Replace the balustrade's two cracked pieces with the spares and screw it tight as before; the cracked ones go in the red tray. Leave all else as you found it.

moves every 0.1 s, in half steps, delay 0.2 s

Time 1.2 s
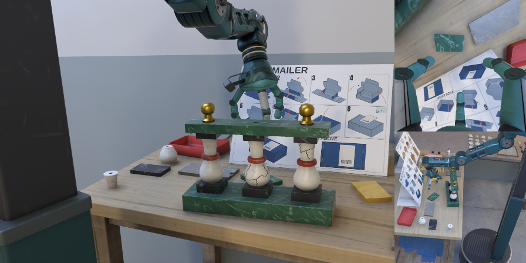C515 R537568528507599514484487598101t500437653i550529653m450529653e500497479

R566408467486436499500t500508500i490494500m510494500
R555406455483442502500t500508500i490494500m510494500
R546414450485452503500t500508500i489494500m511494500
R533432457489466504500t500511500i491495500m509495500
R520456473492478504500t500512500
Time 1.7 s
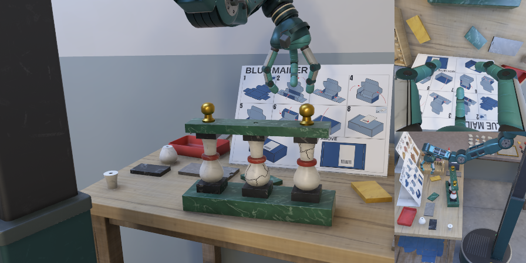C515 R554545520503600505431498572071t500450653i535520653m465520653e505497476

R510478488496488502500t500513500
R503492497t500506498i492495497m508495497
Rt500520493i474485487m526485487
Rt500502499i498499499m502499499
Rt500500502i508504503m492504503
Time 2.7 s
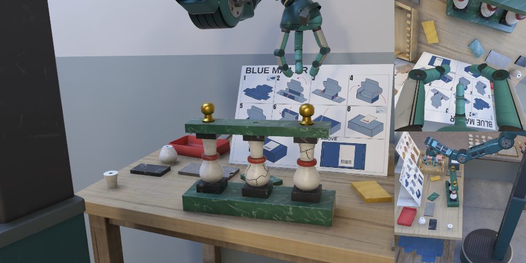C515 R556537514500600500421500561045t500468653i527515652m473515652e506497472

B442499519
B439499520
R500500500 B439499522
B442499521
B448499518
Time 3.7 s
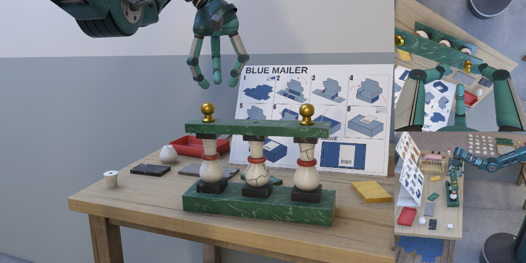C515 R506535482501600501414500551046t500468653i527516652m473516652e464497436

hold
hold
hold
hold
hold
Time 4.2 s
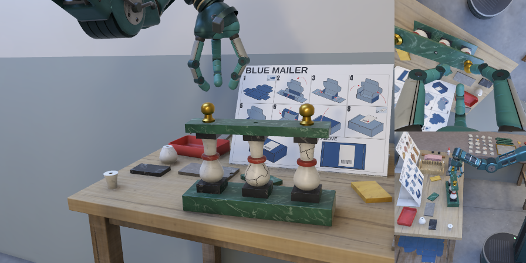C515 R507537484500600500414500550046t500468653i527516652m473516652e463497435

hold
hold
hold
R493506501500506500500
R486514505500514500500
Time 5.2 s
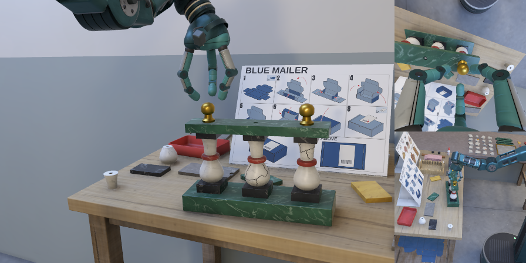C515 R502543486500600500427500568043t500470653i526515652m474515652e462494438

R499524499501524499500t500502501i499500502m501500502
R500512500t500504501
R500504500500498500500t500504500i496498500m504498500
R501500501501466501500
R501500501501434501500t500511495i486492493m514492493
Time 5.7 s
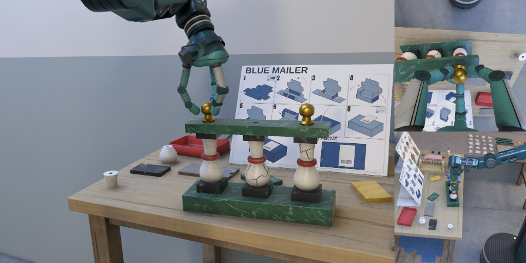C515 R501550487500600500443500582031t500477653i521512653m479512653e463487442

R500500500500414500500t500523488i472484482m527484482
R500500500500398497500t500531481i463479471m535480472
R500498500501386499500t500525486i470483479m528484481
R500498500501382499500t500526485i468481477m529483479
R501498499501382499500t500529482i465479472m532481475
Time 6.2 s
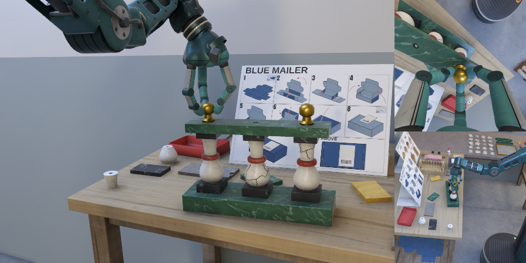C515 R501551487500600500403500523023t500479651i518510651m484509650e458503433

R501498499501382499500t500531480i462478468m534480471
R503496500501398499500i462478469
R504496502501442499500t500532480i462478468m535480471
R504496502503480500500t500532479i461477466m536479469
hold
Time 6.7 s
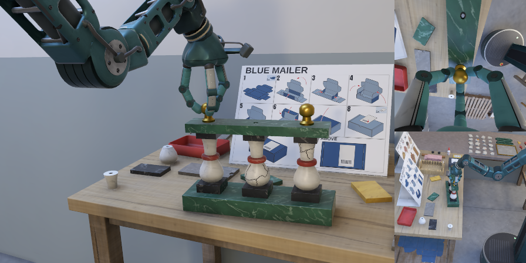C515 R500551487500600499428499430022t500480651i518510651m484509650e458515421

hold
R504494502t500522488i472483481m526485482
R503494500500504500500t500505498i493496497m507496497
Rt500499500i501500500m499500500
R503494500500510500500t500499500
R503496500500550500500t500499500i501501500m499500500
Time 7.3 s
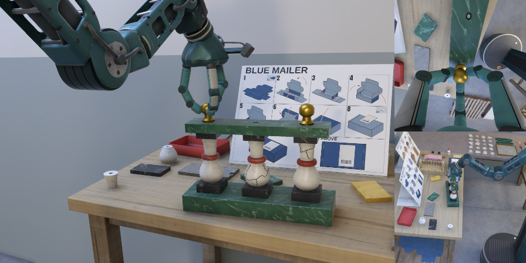C515 R500551487500600500431500428024t500479651i518511651m484509651e458516420

R500500500499592501500t500498499i501501499m499500499
R500502500499614501500t500497500
R500502500499618501500t500500499i499500500m502499499
R500500500497618500500t500502500
R500500500497616500500t500502500
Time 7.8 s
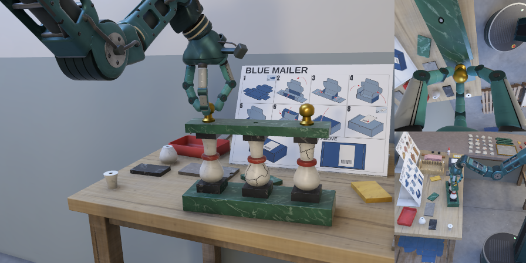C515 R501550487499600500403499477030t500476651i521512651m481511651e457512426

R500498500499604499500t500498501i500500501m499501501
R500498500500592500500t500502499i495497498m504498499
R500498500500576500500t500506497i490494495m509495496
R500498500499542501500t500512495i485491492m514492493
R501498499499502501500i486492493
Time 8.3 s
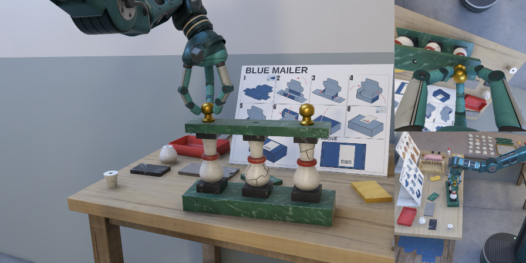C515 R501550487500600500429500571029t500476651i520511652m481511651e461493439

R501498499500458500500
R500498500501426499500t500509497
R500498500501406499500
R500498500500392500500
R501498499500384500500
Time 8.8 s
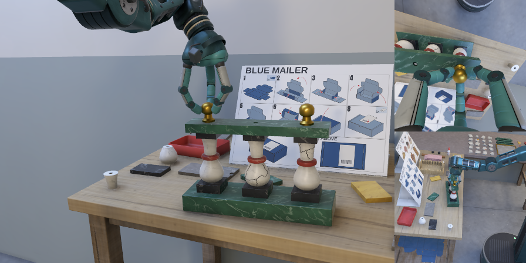C515 R501550487500600500422500563024t500478651i518510651m483510651e460496438

R501498499501382499500
R501498499501384499500
R501498501503382500500
R501498501503408500500t500505498i493496497m507496497
R503498503503458500500t500499500i499500500m501500500
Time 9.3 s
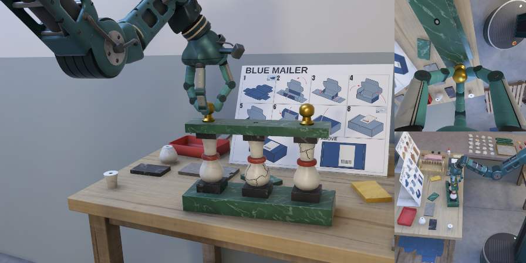C515 R501550487500600499407499463024t500478651i518510651m483510651e457513424

R503498503500516500500i501500500m499500500
R501500501499572501500
R500502500499606501500
R500502500499618501500
R500500500499620501500
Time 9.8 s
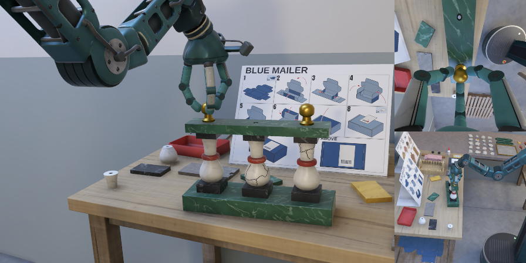C515 R501550487500600500415500447028t500477651i520511652m481511652e457514422

R500500500497620500500
R500500500497614500500i498499499
R499500499497600500500
R499498499497588500500t500497501i501501500m498501501
R499498499497560500500t500499500i499500500m500500501
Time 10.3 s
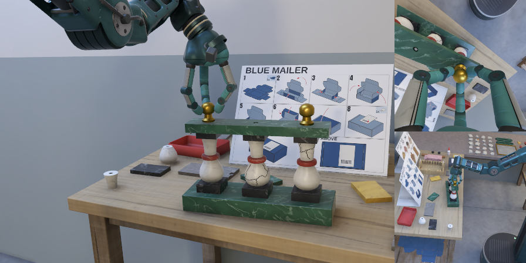C515 R501550487499600501413499550028t500477651i520512652m481511651e459500435

R500498497497526500500t500505499i493496498m506497498
R500500497500480500500t500511496i487493494m513493494
R500498500500440500500
R500498500500416500500t500506498i491495496m508495496
R500500500501398499500
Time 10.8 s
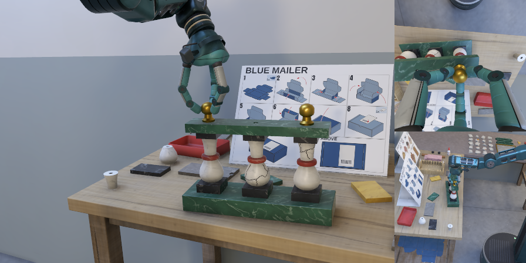C515 R501550487500600500442500581026t500477651i519511651m482510651e463489440

R500498500501388499500t500507497i489494495m509495495
R500498500501384499500t500508496i488493494m511494494
R501500499501382499500t500510496i486492493m512493494
R501498499501382499500
R503498500501390499500t500507497i489494495m509495495
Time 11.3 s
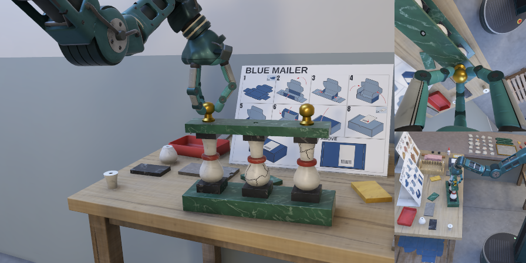C515 R501550487499600500400499495025t500478651i518511651m483510651e457509428

R501498501501432499500t500502499i496498499m503498499
R501498501501484499500t500499500i501500500m499500500
R503498500501546501500t500499500
R501500501500594503500
R500502500499614501500
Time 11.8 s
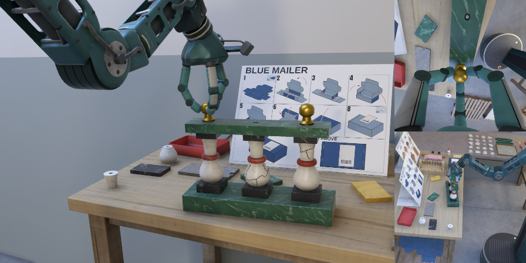C515 R501550487501600500430500429026t500478651i519511652m482510651e458516420

R500502500497618500500
R500500500497620500500
R500500500499618501500
R499500499497606500500t500501500
R500498497497594500500
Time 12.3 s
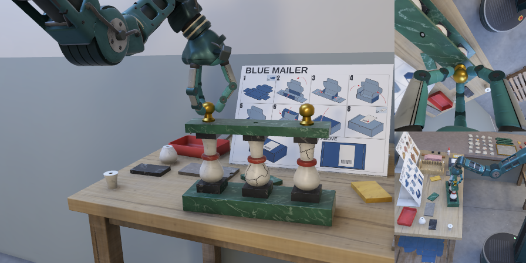C515 R501550487500600501402499521028t500477651i520512652m481511651e458506431

R500498497497576500500t500498501i501500501m498501501
R499498499499542501500t500503499i495497498m505497498
R499498499499504501500t500508497i489493495m511494495
R500500500500458500500t500512495i484491492m515491492
R500500500500426500500i486492493m514492493
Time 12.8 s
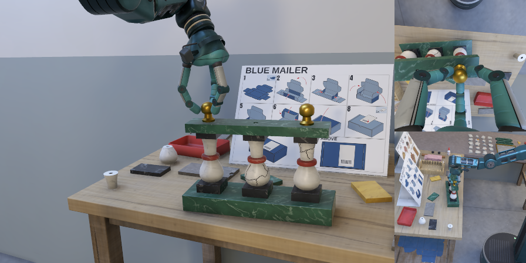C515 R501550487500600500443500582028t500476652i520511652m481511652e463487441

R500498500501406499500
R500498500501392499500
R501498499501384499500
R501498499501382499500
R501498499501382499500
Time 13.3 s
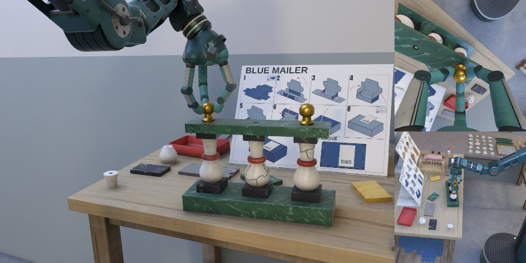C515 R501550487499600500407499538024t500478651i518510651m483510651e458504432

R503498500501382499500
R503498500501408499500
R503498503501456499500
R503498503
hold
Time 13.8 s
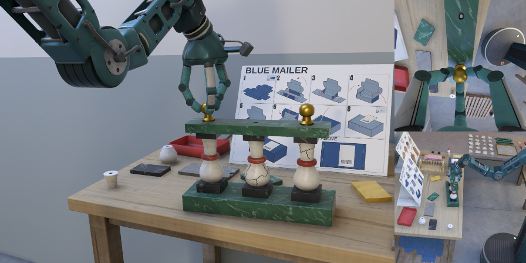C515 R500550487500600499427500431024t500479651i518510651m483510651e458515421

hold
Rt500505498i493496497m507496497
R503498503501510501500t500499500i499500500m501500500
R503498500500550503500i501500500m499500500
R503500500499594501500t500499500
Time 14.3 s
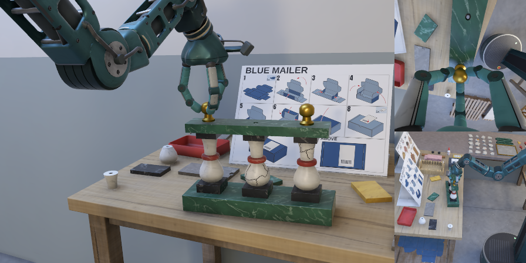C515 R501550487500600500430500428025t500478651i518511651m483510651e458516420

R501502501497616500500
R499502501497618500500
R500500500497620500500
R501500499497618500500t500501500
R500498500497604500500
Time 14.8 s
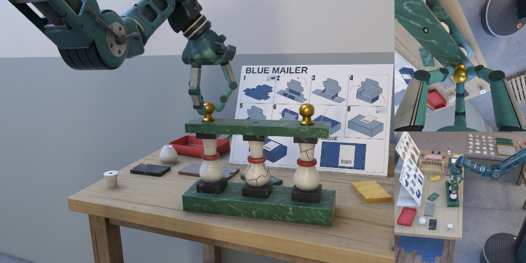C515 R501550487499600501400499510028t500477651i520512652m481511651e457509428

R499498499497592500500
R500498497497576500500t500499500
R499498499500544500500t500505498i493496497m506496497
R499498499500504500500t500510496i487493494m512493494
R500500500500456500500t500512495i486492493m514492493
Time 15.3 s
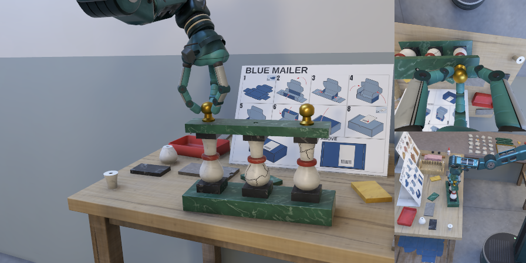C515 R501550487500600500442500581028t500477652i520511651m482511651e463489441

R500500500500422500500t500510496
R500498500500404500500
R500498500501390499500
R500498500501384499500
R501498499501382499500
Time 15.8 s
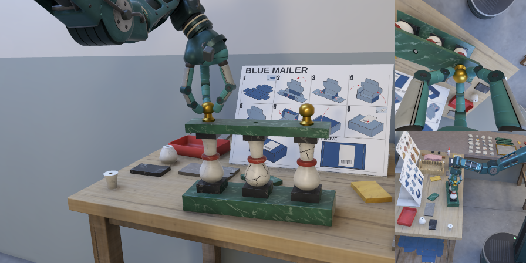C515 R501550487499600500407499536024t500479651i518511651m483510651e459500435

R501498499501382499500
R501498499501382499500m512493494
R503498500501414499500t500504498i494496497m506497497
R503498500501462499500t500499500i500500501m501500500
R503498500501522501500i501500500m499500500
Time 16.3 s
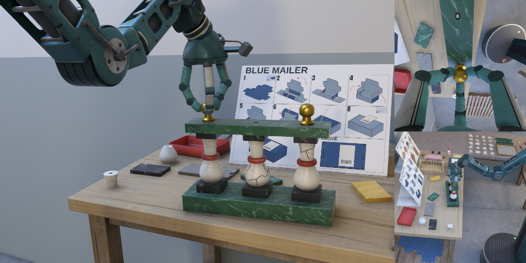C515 R501550487500600499425500434024t500479651i518511651m483510651e457515422

R503500500500578503500
R500502500499608501500
R499502501497616500500
R500500500497618500500m502499499
R500500500497620500500
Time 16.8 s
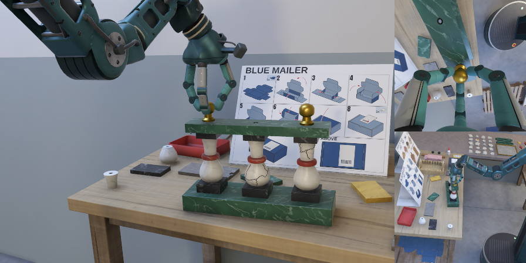C515 R501550487499600500402499479028t500478651i520511651m481511651e457513425

R500500500497612500500
R500498500499598501500
R500498497500586500500t500497501i502501501m498501501
R500498497499556499500t500502500i496498499m503498499
R499498499500516500500t500507497i490494496m509495496
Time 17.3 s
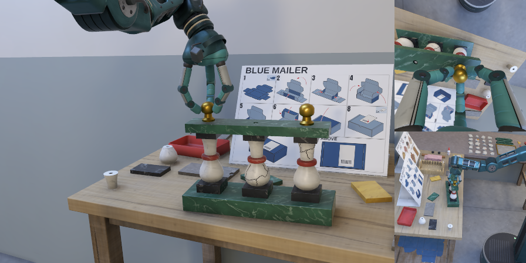C515 R501550487500600500431499572028t500477651i520512651m482511651e461495438

R500500500500468500500t500512495i485491493m515491493
R500500500500430500500t500508497i489494495m511493495
R500500500500408500500t500508497i488493494m511493494
R500500500500394500500t500509497m512493494
R500500500501386499500t500509496i487493493
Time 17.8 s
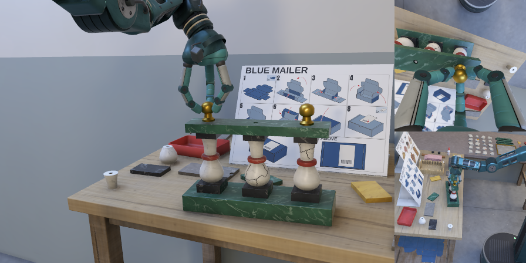C515 R501550487500600500419500559025t500479651i518511651m483510651e461495438

R500500500501382499500
R500498500501382499500
R501498499501382499500
R503498500501400499500t500506498i492495497m508496497
R503498500501446499500t500501500i499499500m501499500
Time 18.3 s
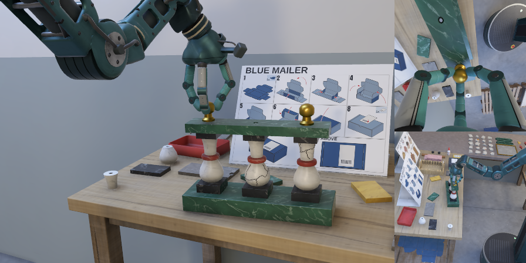C515 R501550487499600500410499456024t500479651i518511651m483510651e457513425

R501498501500504500500t500499500i501500500m499500500
R501500501499562501500
R501502501499602501500
R500502500500616500500
R499500499499620499500
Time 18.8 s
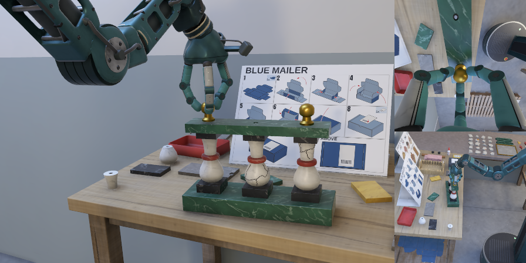C515 R501550487499600500412499452028t500478651i520512652m481511652e458514422

R499500499497620500500m501499499
R500500500497614500500i498499499
R501500499497602500500
R500498497499592501500t500497501i501501500m497502501
R500498497499566501500t500502500i496498499m503498500
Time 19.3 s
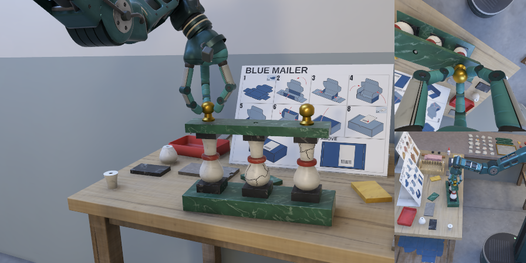C515 R501550487500600501417500555028t500477651i520511651m482511651e459500435

R500498497497530500500t500508497i490494496m510494496
R500498500500484500500t500512495i485492493m515491493
R500498500500440500500
R500498500501414499500t500509496
R500498500501398499500
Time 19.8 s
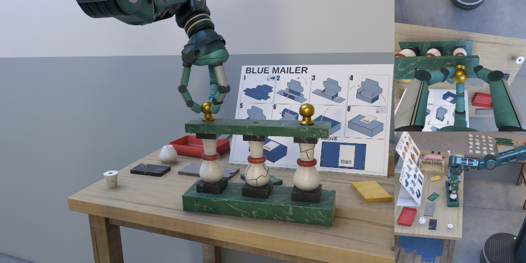C515 R501550487500600500434500575025t500479651i518510651m483510651e463489441

R500498500501386499500
R500498500501382499500
R500498500501382499500
R500498500501382499500
R501498501501390499500t500507497i490494495m510495495
